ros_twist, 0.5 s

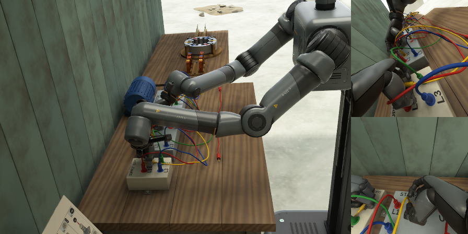R 669 118 87, -2 65 -76, 98 -13 -14, 4, tips 17 32 108, 25 61 109, 6 44 75, -13 40 67. L 653 270 59, 0 -3 -100, -23 97 -3, 9, tips 17 -28 108, 26 -64 109, 6 -44 75, -13 -41 67. Base. Camera 361 1353 814, 15 -87 -47, -99 -12 -10

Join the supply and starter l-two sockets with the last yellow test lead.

right_twist: {linear: {x: 0.000, y: 0.000, z: 0.000}, angular: {x: 0.00, y: 0.00, z: 0.00}}
right_gripper: {position: 0.004}
right_thumb: {thumb_x: 0.000, thumb_y: 0.000, thumb_z: 0.000}
right_index: {index_x: 0.000, index_y: 0.000, index_z: 0.000}
right_middle: {middle_x: 0.000, middle_y: 0.000, middle_z: 0.000}
right_ring: {ring_x: 0.000, ring_y: 0.000, ring_z: 0.000}
left_twist: {linear: {x: 0.001, y: 0.000, z: -0.014}, angular: {x: 0.00, y: 0.00, z: 0.00}}
left_gripper: {position: 0.007}
left_thumb: {thumb_x: -0.001, thumb_y: -0.004, thumb_z: -0.001}
left_index: {index_x: 0.000, index_y: 0.007, index_z: 0.000}
left_middle: {middle_x: 0.000, middle_y: 0.000, middle_z: 0.000}
left_ring: {ring_x: 0.000, ring_y: 0.000, ring_z: 0.000}
cmd_vel: {linear: {x: 0.000, y: 0.000}, angular: {z: 0.000}}
